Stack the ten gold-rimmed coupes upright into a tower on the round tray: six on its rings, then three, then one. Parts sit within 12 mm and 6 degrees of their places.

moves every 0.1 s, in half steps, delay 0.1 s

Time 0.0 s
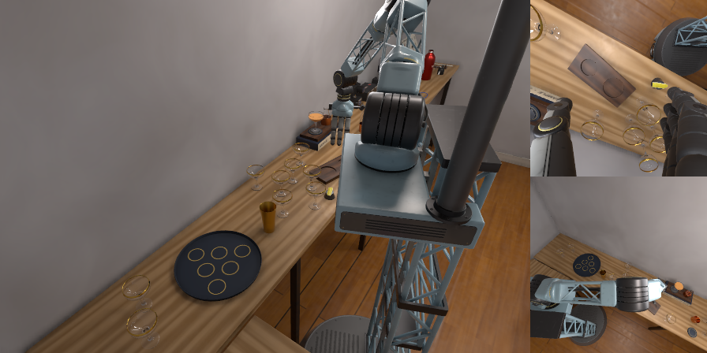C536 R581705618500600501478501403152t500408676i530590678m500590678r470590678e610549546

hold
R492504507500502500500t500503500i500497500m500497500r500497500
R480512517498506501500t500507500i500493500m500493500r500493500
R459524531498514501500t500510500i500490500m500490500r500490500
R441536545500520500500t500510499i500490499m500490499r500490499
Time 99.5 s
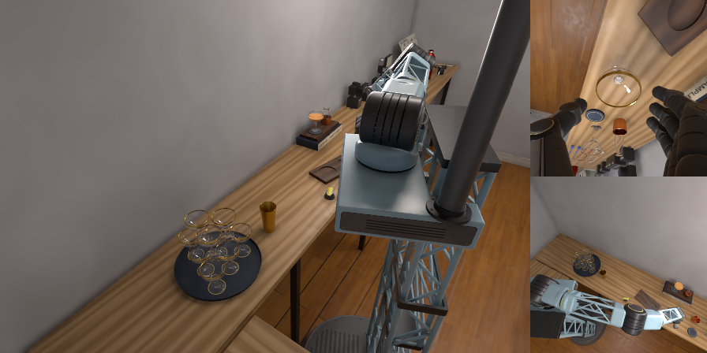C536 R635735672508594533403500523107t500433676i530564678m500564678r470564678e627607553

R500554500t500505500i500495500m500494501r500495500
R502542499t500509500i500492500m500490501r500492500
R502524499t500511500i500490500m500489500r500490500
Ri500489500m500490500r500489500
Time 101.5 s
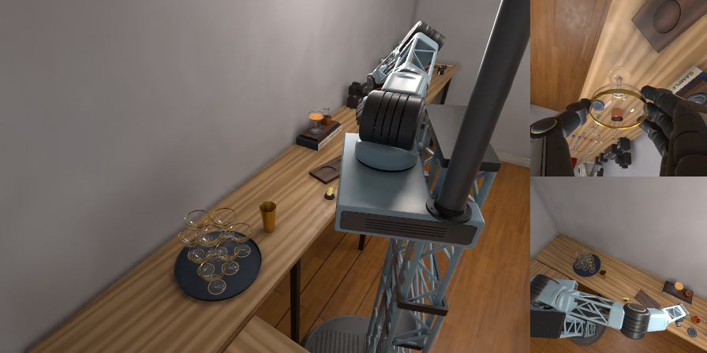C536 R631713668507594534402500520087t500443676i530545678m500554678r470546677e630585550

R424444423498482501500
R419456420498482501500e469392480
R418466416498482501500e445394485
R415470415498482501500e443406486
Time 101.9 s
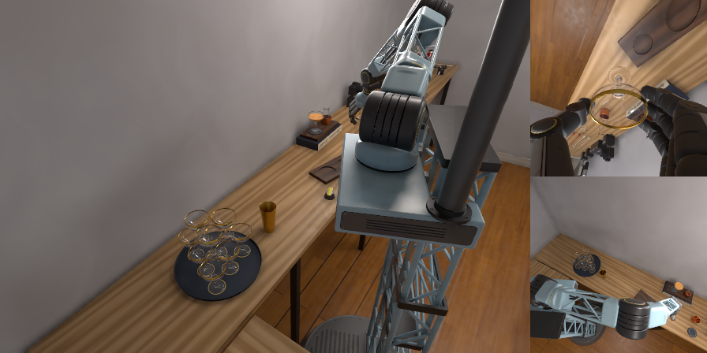C536 R613702651502594535400500507087t500443676i530545678m500554678r470546677e624556544

R417474413498480501500e452418481
R419478414498480501500e457430482
R417482415498480501500
R415484415498482501500
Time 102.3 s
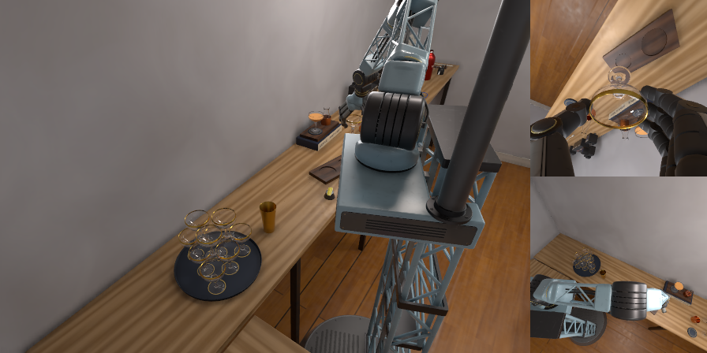C536 R597697633498594535400500493087t500443676i530545678m500554678r470546677e613540540

R415486415498482501500
R415488413498480499500
R415488415498480499500
R415490415498480501500
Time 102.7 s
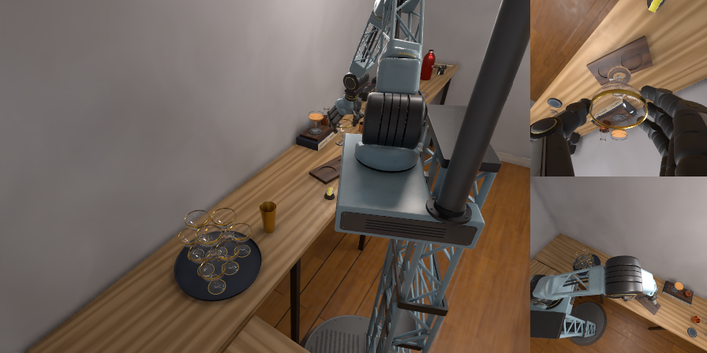C536 R580694616493594534402500480087t500443676i530545678m500554678r470546677e597528538

R415492415498482501500
R418492416498482501500
R418490418500482500500
R420490416499480498500
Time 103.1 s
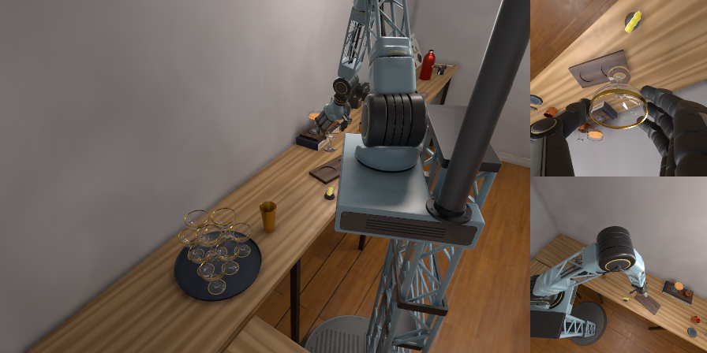C536 R563693599488594533406500467087t500443676i530545678m500554678r470546677e576520534

R417490415499480498500
R415490413498482501500e415476468
R415492415498482501500e423478467
R420492416498482501500e422480463
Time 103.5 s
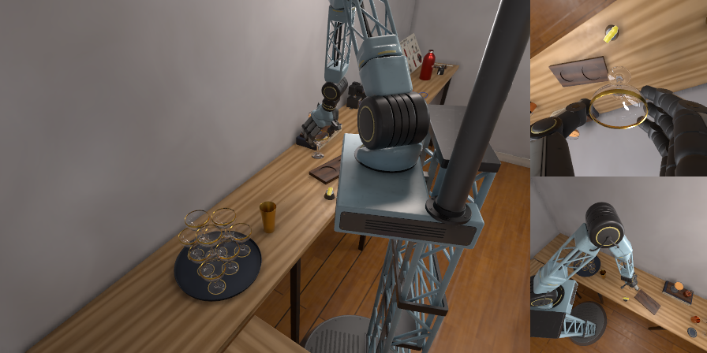C536 R546691582484594531411500455087t500443676i530545678m500554678r470546677e555515527

R416490417500480500500e421482459
R415490415500480500500
R417490415499480498500
R417490415498482501500
